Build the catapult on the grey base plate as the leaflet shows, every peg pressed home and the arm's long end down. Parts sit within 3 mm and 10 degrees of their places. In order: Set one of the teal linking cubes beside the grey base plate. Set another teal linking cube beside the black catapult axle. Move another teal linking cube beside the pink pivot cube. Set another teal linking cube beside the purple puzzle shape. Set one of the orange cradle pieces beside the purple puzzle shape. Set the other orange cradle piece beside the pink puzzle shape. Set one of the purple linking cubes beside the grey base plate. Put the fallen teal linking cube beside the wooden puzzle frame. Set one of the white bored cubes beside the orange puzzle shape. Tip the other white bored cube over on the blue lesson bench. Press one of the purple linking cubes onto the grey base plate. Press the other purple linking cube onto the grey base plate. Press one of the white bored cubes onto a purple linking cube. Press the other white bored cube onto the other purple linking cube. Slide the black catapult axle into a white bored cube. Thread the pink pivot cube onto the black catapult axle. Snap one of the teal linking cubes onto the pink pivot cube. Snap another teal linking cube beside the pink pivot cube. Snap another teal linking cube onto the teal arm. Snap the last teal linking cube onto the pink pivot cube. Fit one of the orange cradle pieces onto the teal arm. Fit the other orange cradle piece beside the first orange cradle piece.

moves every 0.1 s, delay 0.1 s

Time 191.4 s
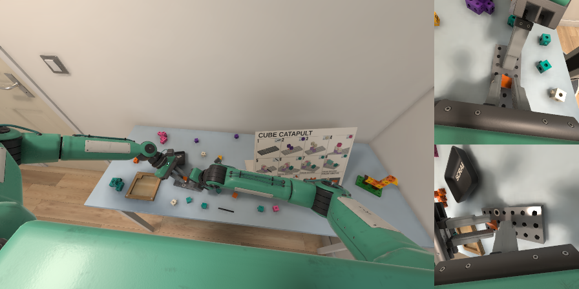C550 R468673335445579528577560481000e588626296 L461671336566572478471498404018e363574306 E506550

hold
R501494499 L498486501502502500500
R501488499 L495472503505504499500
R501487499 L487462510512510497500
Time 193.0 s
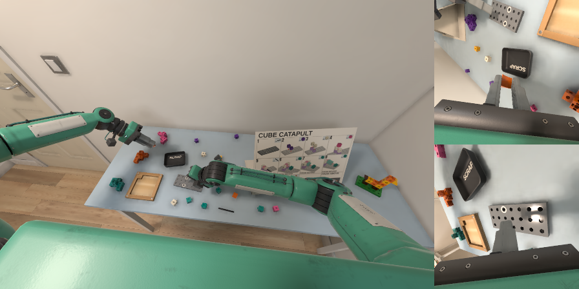C550 R468668335445579528577560481000e589625297 L422644368569573500428569509018e349568288 E506550

L469508526528521501500
L469511525528521501500
L470513525528521502500
L470517525528521503500
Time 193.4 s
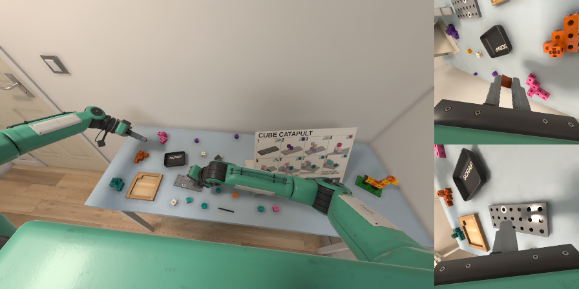C550 R468668335445579528577560481000e589625297 L408649379570571508438555556018e351572290 E506550

L469522525528521504500
L470528525527520504500e519523520
L472533524526519504500e525527524
L477533519522516504500e527529522
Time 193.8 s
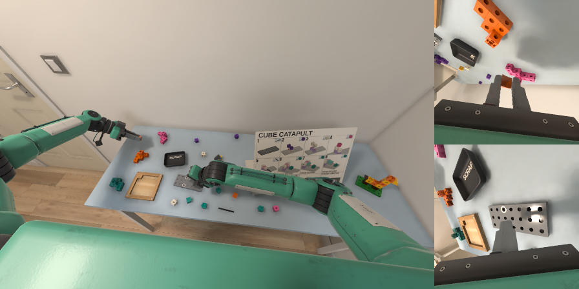C550 R468668335445579528577560481000e589625297 L396658389570570514457526586018e357581296 E506550

L484531513516511503500e527527519
L492526507509506502500e524524514
L499520502504502502500e518520509
L501511499
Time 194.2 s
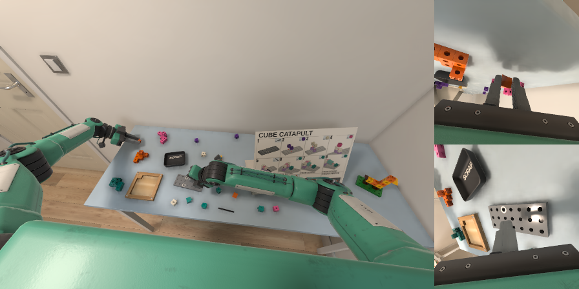C550 R468668335445579528577560481000e589625297 L388673396571568519473502596018e367592303 E506550

hold
hold
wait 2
L501499498
L501500498
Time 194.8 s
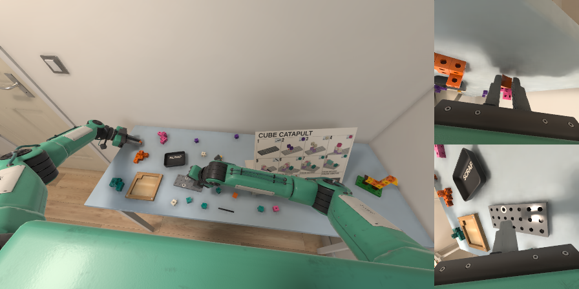C550 R468668335445579528577560481000e589625297 L388676396570569519472501596018e369595304 E506550

L501502499
L501502499
L502502499
L501502499
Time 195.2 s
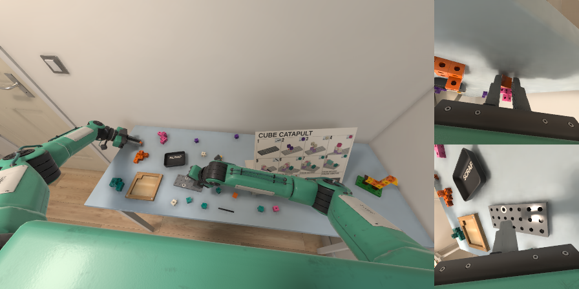C550 R468668335445579528577560481000e589625297 L388677396570569519472501596018e369596304 E506550

L501502499
L501501498
L501498498
hold
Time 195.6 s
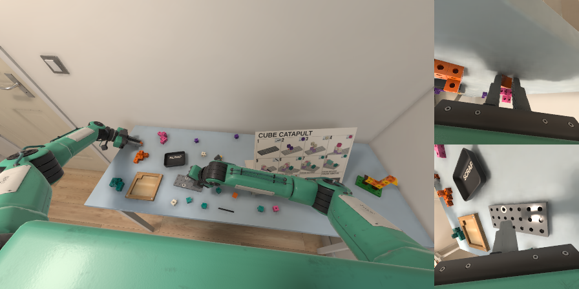C550 R468668335445579528577560481000e588625297 L388678396570569519472501596018e370596305 E506550

hold
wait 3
L501498498500500500513
hold
hold
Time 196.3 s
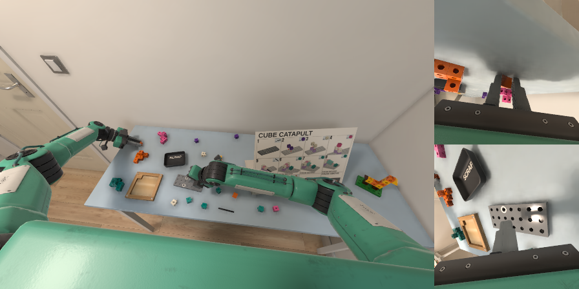C550 R468668335445579528577560481000e589625297 L388678396570569519472501596026e370596305 E506550

hold
L500496498
L493488496
L489477495499498500500
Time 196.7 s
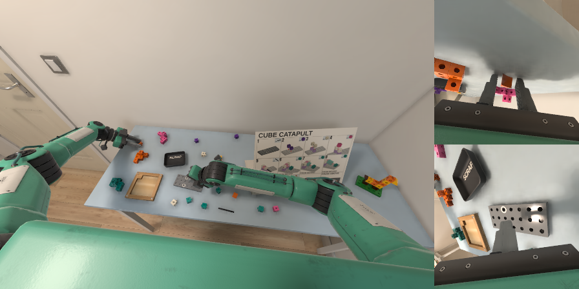C550 R468668335445579528577560481000e589625297 L388677396570569519472502596031e370596304 E506550

L500464497492493500500
L514456499485486501500
L525457500480480502500e482467493
L531462500477475502500
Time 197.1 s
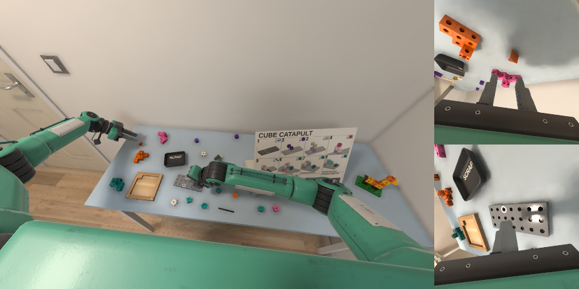C550 R468668335445579528577560481000e589625297 L389662395566573518458515589031e361587299 E506550

L533470501476473502500
L533476502476473502500
L534481502477472502500
L534484502478471503500e509482516
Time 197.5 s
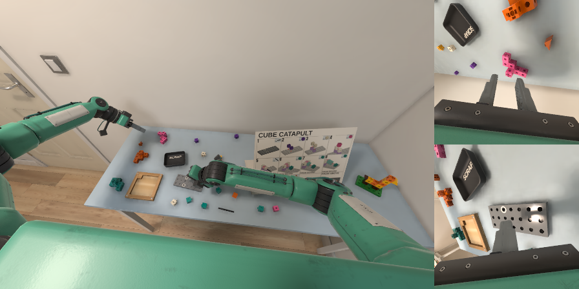C550 R468668335445579528577560481000e589625297 L403649397556581516427540556031e358575299 E506550

L533488502480470503500
L533490502481469504500
L534493501481469504500
L533494502482469504500
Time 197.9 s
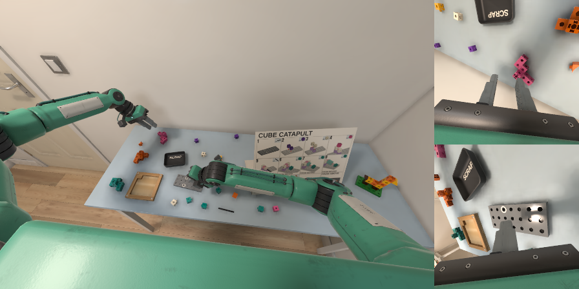C550 R468668335445579528577560481000e588625297 L418645398545588513411545505031e361568305 E506550

L533497502484468504500e521487523
L533498502485467504500e524487525
L534500502486467505500e527489525
L534503502487467505500e530492526
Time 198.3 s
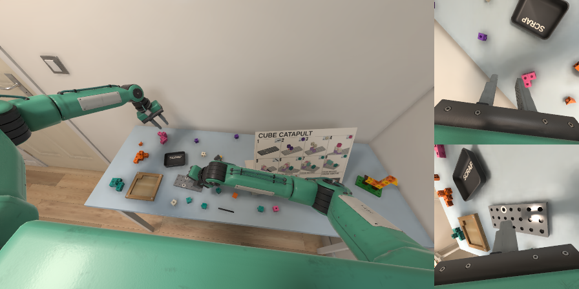C550 R468668335445579528577560481000e588625297 L432644399534594510419534453031e369562314 E506550

L533504502488466505500
L532506502489466506500
L533509502490466506500
L533512502491465506500e540498523
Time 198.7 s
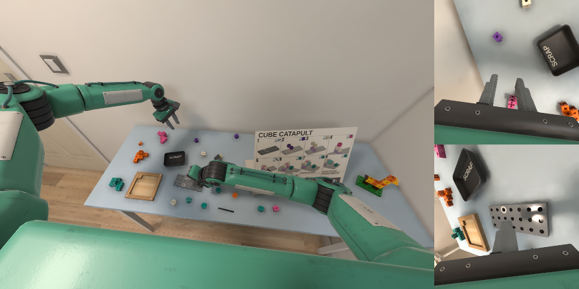C550 R468668335446579528577560481000e588625297 L444646400523597506446518418031e382558324 E506550

L533516502493465507500
L533519503494465507500
L532526502495466507500
L529529502496469507500
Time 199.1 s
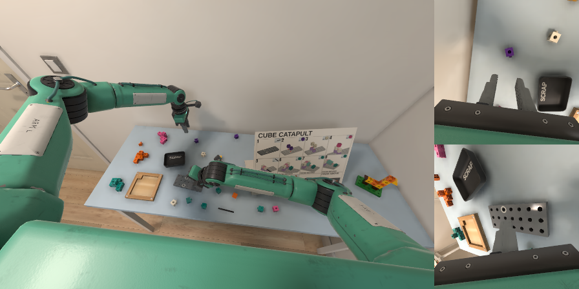C550 R468668335445579528577560481000e588625297 L460656402509600502500502400031e399559334 E506550

L522527501498476506500e540517510
L514522500500484504500e529513506
L507511499500492501500
L502502498500498500500
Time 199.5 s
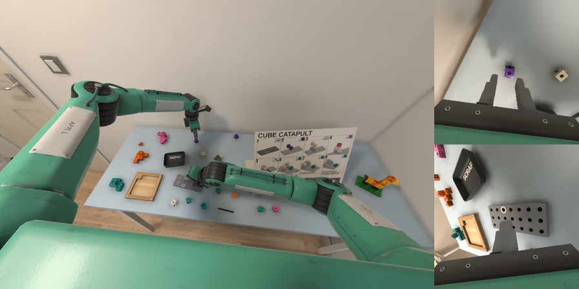C550 R468668335445579528577560481000e588625297 L468667402500600500531500405031e415565338 E506550

hold
hold
L500499499
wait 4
L499499499
hold
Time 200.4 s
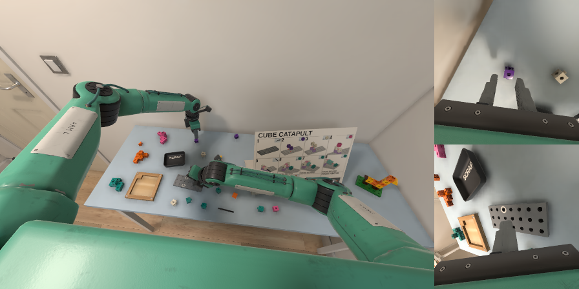C550 R468668335445579528577560481000e588625297 L468667402501600500531500405031e416566338 E506550

hold
L501500498
L501507497500499500500
L501514496499499500500
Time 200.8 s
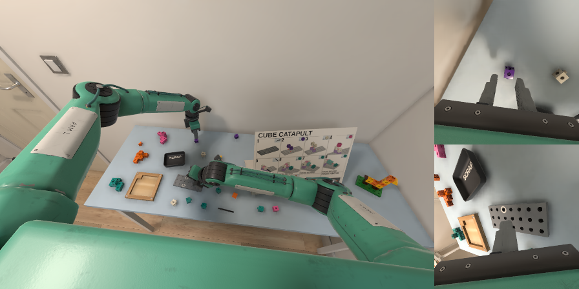C550 R468668335445579528577560481000e588625297 L468668402501600500532500405031e416566338 E506550

L501518497499499500500
L501519497
L501516497
L501512498500500499500
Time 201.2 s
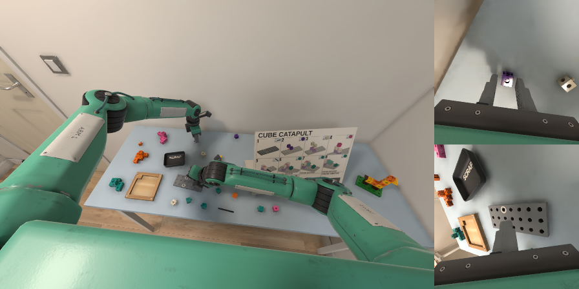C550 R468668335445579528577560481000e588625297 L468676401501600499533499406031e418572338 E506550

L500506499
hold
hold
hold
L501499499500500501468
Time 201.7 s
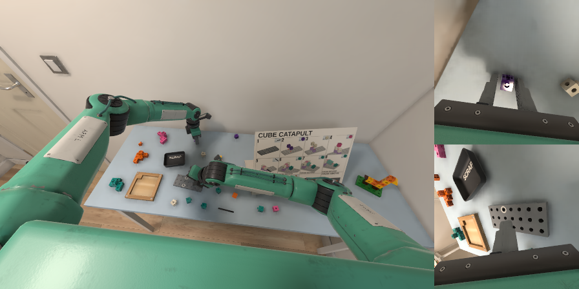C550 R468668335445579528577560481000e588625297 L468679401502600499533498406031e419575338 E506550

hold
L501499498500500500500
hold
R500497494499500498500 L500493499
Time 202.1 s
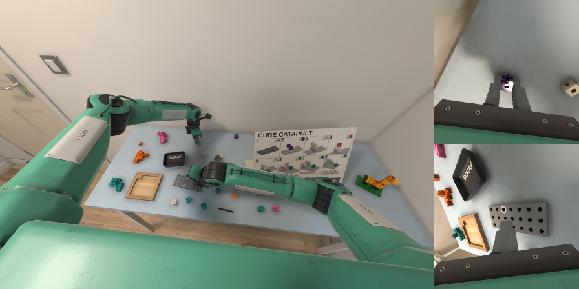C550 R468668335445579528577560481000e588625297 L469679401501600499533498406019e419575338 E506550

R500494485498500496500 L500482499e500487502
R499490474496500491500 L501473495500506500500e494480501
R500488464493500486500 L501470489500516500500
R500487464492500485500 L502475483500525500500
